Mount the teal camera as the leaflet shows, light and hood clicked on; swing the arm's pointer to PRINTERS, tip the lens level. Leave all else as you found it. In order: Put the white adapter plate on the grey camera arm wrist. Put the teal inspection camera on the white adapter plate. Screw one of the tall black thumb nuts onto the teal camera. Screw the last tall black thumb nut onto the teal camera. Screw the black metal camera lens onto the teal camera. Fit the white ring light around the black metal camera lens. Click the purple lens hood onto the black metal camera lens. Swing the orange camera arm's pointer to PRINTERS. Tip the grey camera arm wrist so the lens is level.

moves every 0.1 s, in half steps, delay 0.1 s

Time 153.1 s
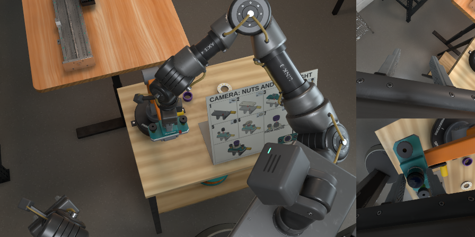C561 R491765393500600500474500597043e541663413 L412741316454577544569500572060e430672228

R500500500500376500500e500504503
R501500499500376500500
R500500500500374500500
R500498500500374500500e501500501
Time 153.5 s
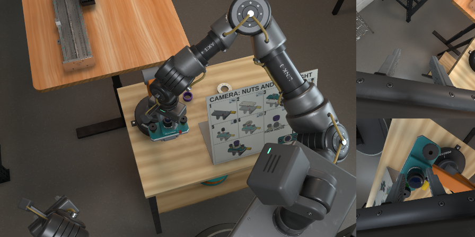C561 R491765393500600500410500544043e542664413 L412741316454577544569500572060e430672228

R500498500500378500500
R500500500500396500500
R500500500500422500460
R501500499500464500460
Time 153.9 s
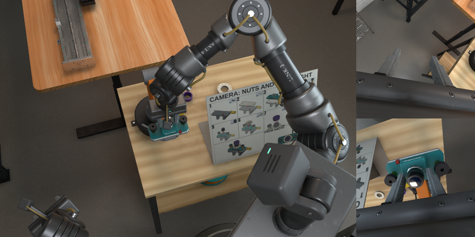C561 R490764393500600500405500469043e542663413 L412741316454577544569500572060e430672228

R501500499500506500460
R500500500500558500468
R500500500500600500500
R500502500500620500500
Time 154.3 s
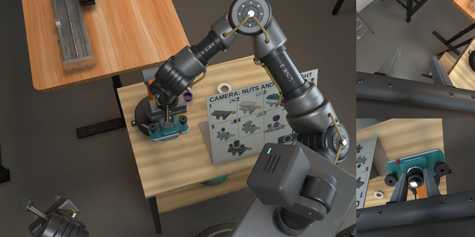C561 R491764393500600500401500483030e542663413 L412741316454577544569500572060e430672228

R500502500500624500500e500514511
R500502500500626500500
R500502500500626500500
R500502500500624500500
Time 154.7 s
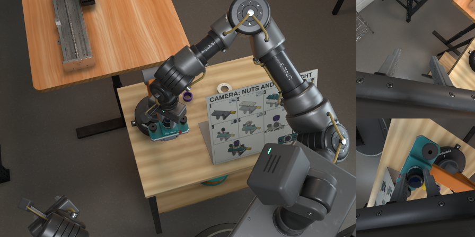C561 R490764393500600500423500563030e542667416 L412741316454577544569500572060e430672228

R500502500500626500500
R500502500500624500500e500516511
R501502499500624500500
R501502499500624500500
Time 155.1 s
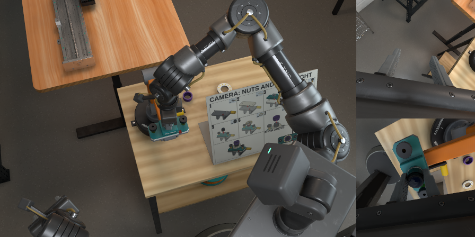C561 R490764393500600500498500600030e542671418 L412741316454577544569500572060e430672228

R501502499499626501500e500516508
R501502499499628501500
R501502499500626500500
R500502497500624500500
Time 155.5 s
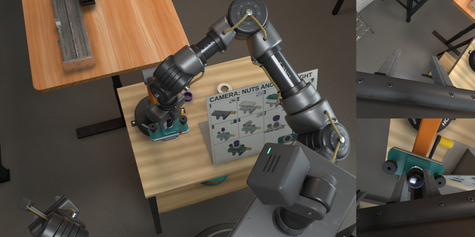C561 R491764393500600500575500566030e542673420 L412741316454577544569500572060e430672228

R500502497499624501500e500500500
R500502497499624501500e501490496
R500502497500624500500
R500502497499624501500e500512506
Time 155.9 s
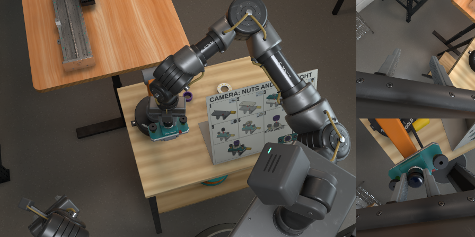C561 R491764393500600500599500487030e542674420 L412741316454577544569500572060e430672228

R499502499499626501500e500500500
R499502499499626501500
R499502499500624500500e500504503
R499502499499624501500e501498499
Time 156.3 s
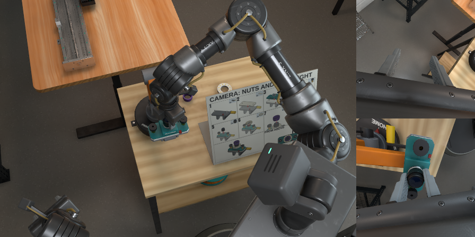C561 R491764393500600500554500416030e541675421 L412741316454577544569500572060e430672228

R499502499499620501500e501492496
R499502499500604500500
R499502499500580500500
R499502499499546501500
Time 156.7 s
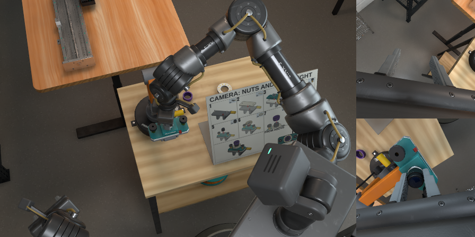C561 R491764393500600500481500402030e541674420 L412741316454577544569500572060e430672228

hold
R499502499500502500500
hold
hold
R499502499500490500513
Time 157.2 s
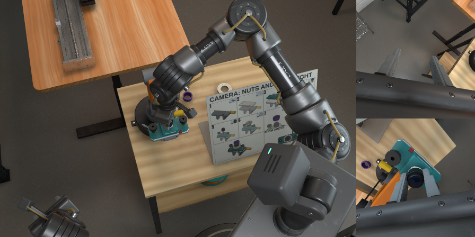C561 R491765393500600500467500405030e541676421 L412741316454577544569500572060e430672228

R499502499500476500500
R500502500500440500500
R500500500500406500500e503484494
R501498501500386500500
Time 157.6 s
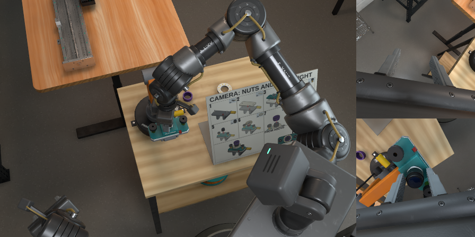C561 R490765393500600500494500400043e541675421 L412741316454577544569500572060e430672228

R500498500500382500500
R500500500500382500500e501482490
R500500500500382500500
R500500500500382500500
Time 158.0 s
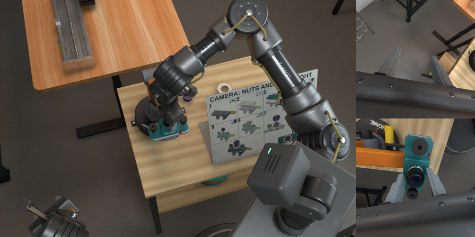C561 R490765393500600500568500427043e541672419 L412741316454577544569500572060e430672228

R501498499500382500500e501482490
R500498500500382500500
R501500501500382500500
R500500500500384500500e500484489
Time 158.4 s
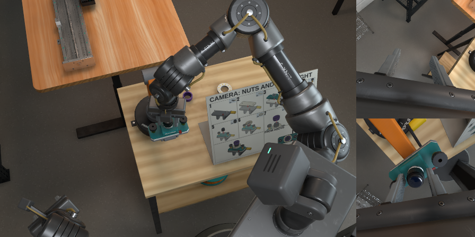C561 R491765392500600500600500499043e541668417 L412741316454577544569500572060e430672228

R500500500500382500500
R500500500500382500500
R500500500500382500500e501482487
R500498500499382501500
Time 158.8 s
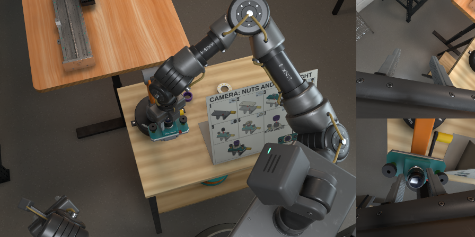C561 R490765393500600500570500572043e541666415 L412741316454577544569500572060e430672228

R500498500499382501500e503498500
R500500500500382500500
R500500500500384500500
R501500501500384500500e501500501
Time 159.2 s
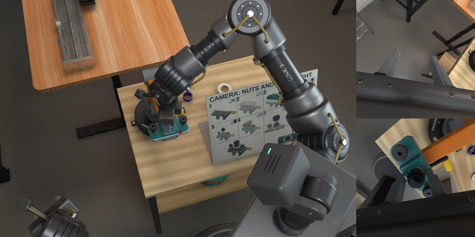C561 R490765393500600500496500600043e541664414 L412741316454577544569500572060e430672228

R501500499500384500500
R500500500500404500500
R500500500500428500460
R500500500500466500460
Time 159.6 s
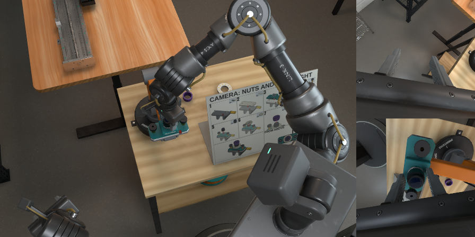C561 R490765393500600500431500572043e541664413 L412741316454577544569500572060e430672228

R500500500500508500462
R501500501500560500500
R500500500500600500500
R500500500500622500500
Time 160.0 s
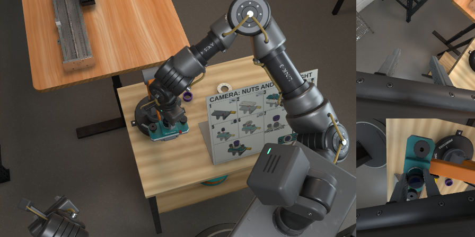C561 R490765393500600500443500582030e541664413 L412741316454577544569500572060e430672228

R501500499500626500500e501516513
R501500499500628500500
R501500499500626500500
R501500499500626500500
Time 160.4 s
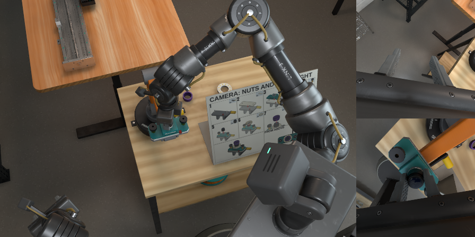C561 R490765393500600500526500597030e542668416 L412741316454577544569500572060e430672228

R501500499500626500500e499514510
R501500499500628500500
R500500497500628500500
R500500497499626499500
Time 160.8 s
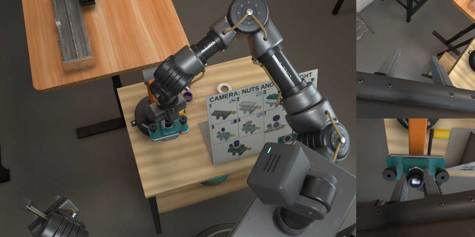C561 R490765393499600500591500542030e542671419 L412741316454577544569500572060e430672228

R500500497499624499500e499514507
R500500497500626500500
R500500497500624500500
R500500500500608500500
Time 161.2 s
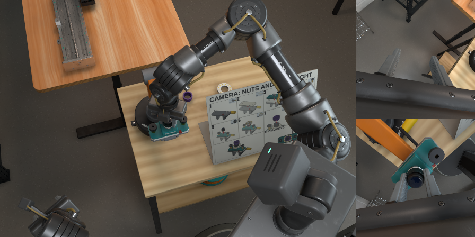C561 R491765392500600500592500460031e541674420 L412741316454577544569500572060e430672228

R500500500499584501500e501502501
R501500501500550500500
hold
hold
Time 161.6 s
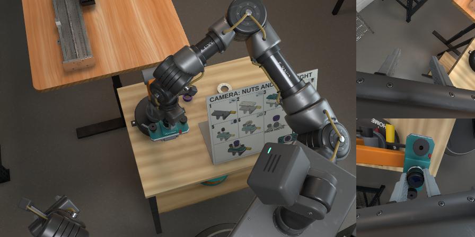C561 R491765393500600500562500422031e541675421 L412741316454577544569500572060e430672228

hold
hold
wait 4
R501498501500502500514
hold
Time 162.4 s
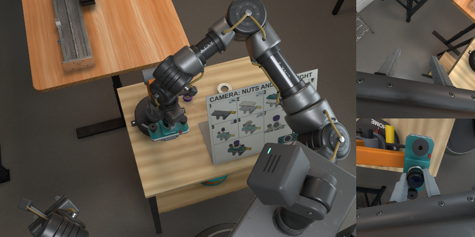C561 R491765393500600500562500422031e541675421 L412741316454577544569500572060e430672228

hold
R501500499
R501488499
R500466500
R504450513500494500540e521462493
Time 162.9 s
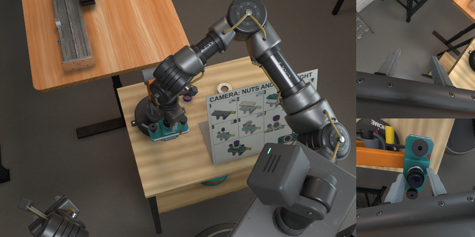C561 R491764393500600500561500421045e542675421 L412741316454577544569500572060e430672228

R514450537501482499500e534448491
R525470568504466496500e541454499
R535502598506452494500e542482514
R544532615507444493500e544512533
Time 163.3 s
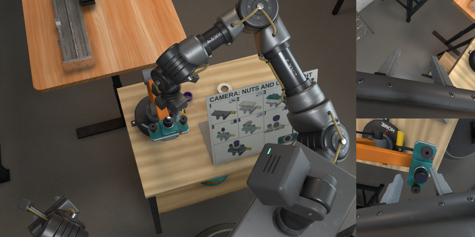C561 R493755399501600502570501429063e548666420 L412741316454577545569500572060e430672228

R551548619508440494500e545528542
R558556612510438496500
R564562600511436497500
R571568590513436499500
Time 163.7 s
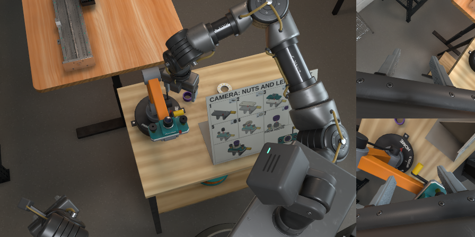C561 R503763422503600507593500462085e557670427 L412741316454577544569500572060e430672228

R575574583513436499500e575564555
R576578579511438500500e586574555
R578582572511438500500e598584552
R579582568511438503500e613592545
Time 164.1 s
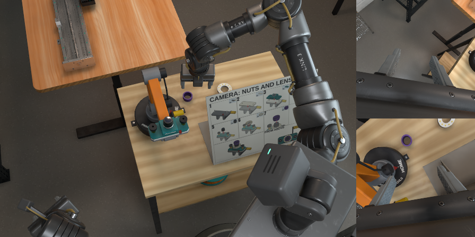C561 R517778439499599515600500505085e572682437 L412741316454577545569500572060e430672228

R581582564511438503500e624602537
R581582564511440506500e629596521
R579584562510440507500e629588507
R575580558510442507500e624576494
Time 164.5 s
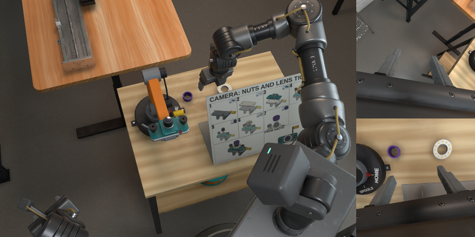C561 R533794452489597520589500546085e595700444 L412741316454577544569500572060e430672228

R572574555508444506500
R561562547507454507500
R542544534504466507500
R524528518503480506500
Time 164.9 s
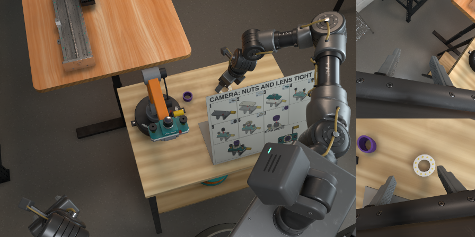C561 R548809463478596519566500575085e616713442 L412741316454577544569500572060e430672228

R507510507501490501500
R500502503
hold
hold
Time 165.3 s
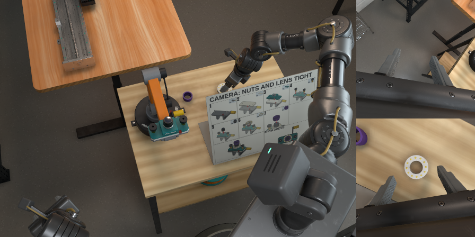C561 R551813465475595518559500581085e620715441 L412741316454577544569500572060e430672228

R493520504
R487542510
R484554513
R484552510e469530506
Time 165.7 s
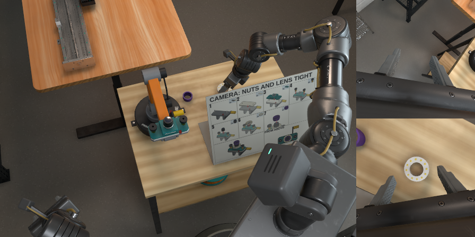C561 R550817466475595518559500581085e617716442 L412741316454577544569500572060e430672228

R489546506e480530503
R496536501e484524501
R499520501
hold
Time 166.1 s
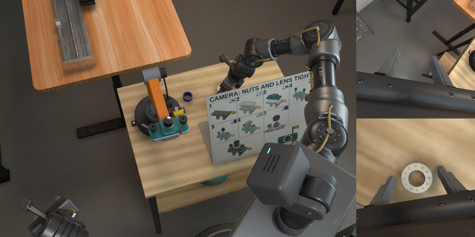C561 R548826468475595518559500581085e612721443 L412741316454577544569500572060e430672228

R500502500500500500460
R500502500500500500460
R500502500500500500460
R499502499500500500460
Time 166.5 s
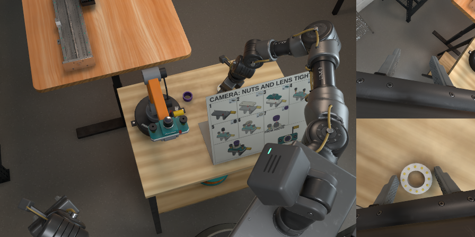C561 R548827468475595518559500581066e612722443 L412741316454577544569500572060e430672228

R499502499500500500490
R499502499500500500490
R499502499500500500490
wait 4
R499484499
R494462494
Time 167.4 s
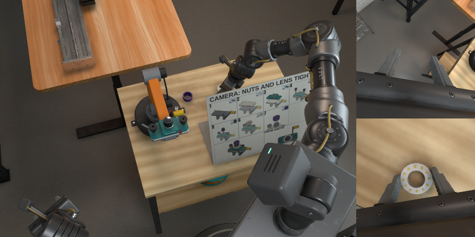C561 R548827468475595518559500581060e612722443 L412741316454577544569500572060e430672228

R482434487500494500500
R466418475500488500500
R450406465500482500500
R441400458500480500500
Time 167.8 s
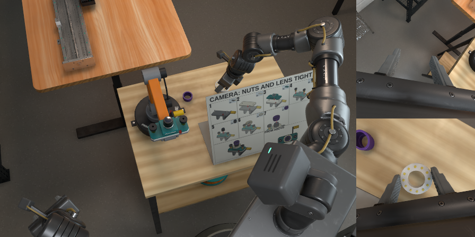C561 R543814464474595517554500584060e614717443 L412741316454577544569500572060e430672228

R435398455499478499500e466452506
R435398455499478499500e458448506
R434398453499478499500e453446504
R435398449500478500500
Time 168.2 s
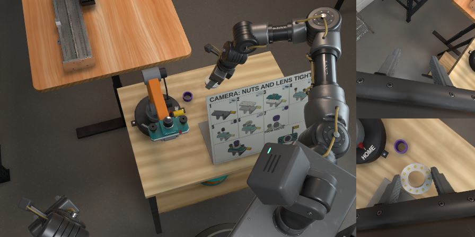C561 R530793456471595513541500591060e609709444 L412741316454577544569500572060e430672228

R433402442500476500500
R435408438500476500500
R435412429499476499500
R436420422500478497500
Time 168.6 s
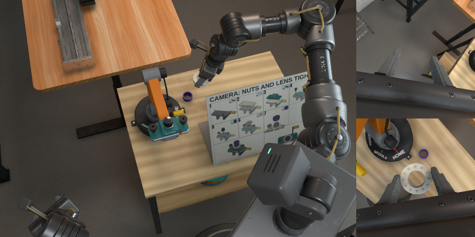C561 R517774444470595508526500596060e599699444 L412741316454577544569500572060e430672228

R436428411500476500500e429444486
R438438404500476500500
R443450398500476500500
R446458390500476500500
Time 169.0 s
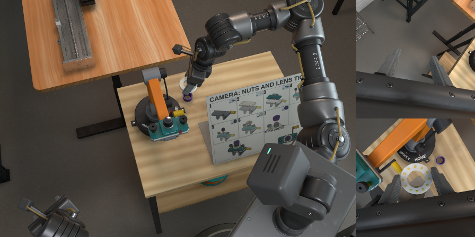C561 R505761427469595504511500599060e586688442 L412741316454577544569500572060e430672228

R448466385499478499500
R448472385497478500500e418462466
R452478390499478501500
R459486400500480500500
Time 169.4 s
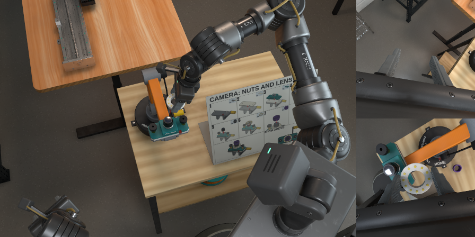C561 R494754404469595499495500600060e569681436 L412741316454577544569500572060e430672228

R472504432500484500500
R484522465499488501500
R496522490499494501500
hold
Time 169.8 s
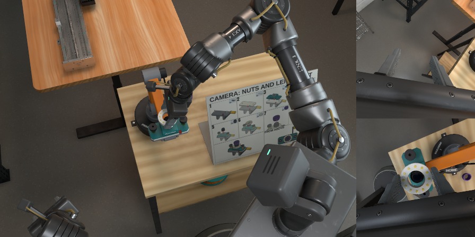C561 R489755392469595496485500599060e558679432 L412741315454577544569500572060e430672228

hold
hold
hold
R500510500
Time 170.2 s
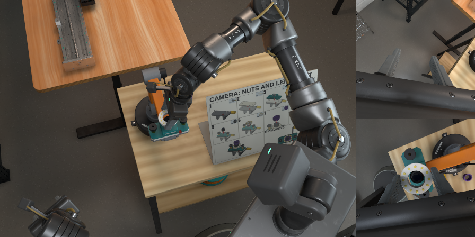C561 R489756392469595495485500599060e558679432 L412741316454577544569500572060e430672228

R503522500
R503528500
R503526500
R500516500
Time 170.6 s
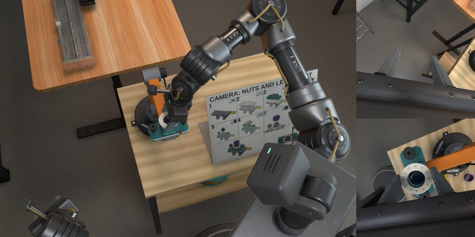C561 R489760392469595495485500599060e557682433 L412741316454577544569500572060e430672228

hold
hold
hold
R500510500
R500520500
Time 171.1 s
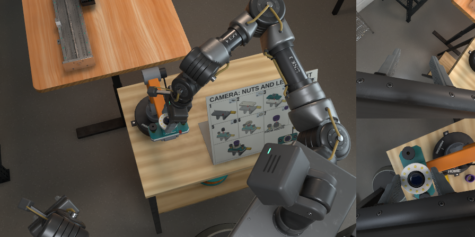C561 R489762392469595496485500599060e557683433 L412741316454577544569500572060e430672228

R500528500
R500524500
R501516499
hold
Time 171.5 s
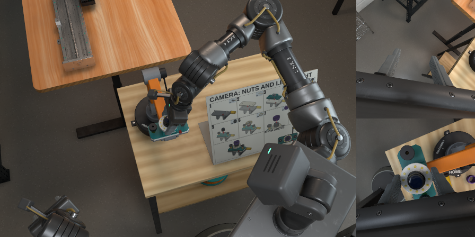C561 R489765392469595496485499599060e556686433 L412741316454577544569500572060e430672228

hold
hold
R500508500
R497504500
hold
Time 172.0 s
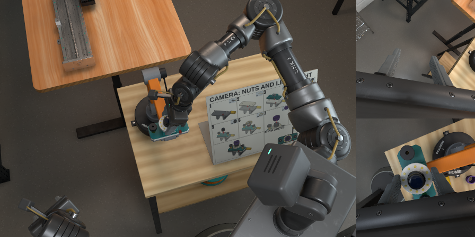C561 R489765392468595496485499599060e555686433 L412741316454577544569500572060e430672228

R497506500
R500506500
hold
R503506500
R504506501499500499500
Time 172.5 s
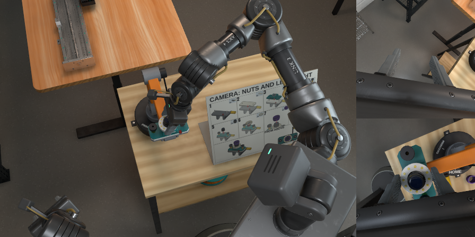C561 R489765392469595496485499599060e555686433 L412741316454577544569500572060e430672228

R506506500
hold
R507506501
hold
R503508500
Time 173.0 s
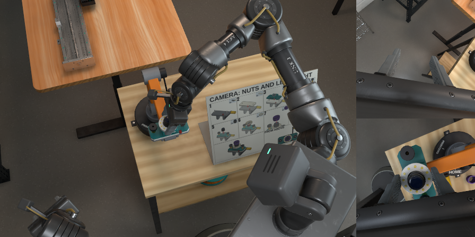C561 R489765392469595496485499599060e556686434 L412741316454577544569500572060e430672228

R501512499
R500512500
hold
hold
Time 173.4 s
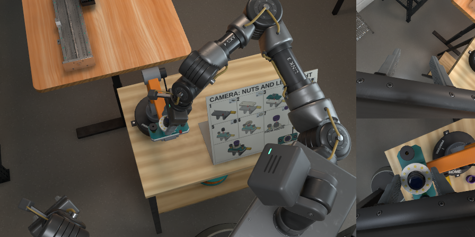C561 R489765392469595496485499599060e555686433 L412741316454577545569500572060e430672228

R503508497
R501504496
hold
hold
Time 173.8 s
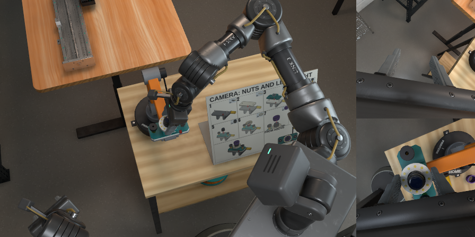C561 R489765392469595496485499599060e555686433 L412741316454577544569500572060e430672228

R501506496
R501506499
hold
R500506500
R501506501
R500506503
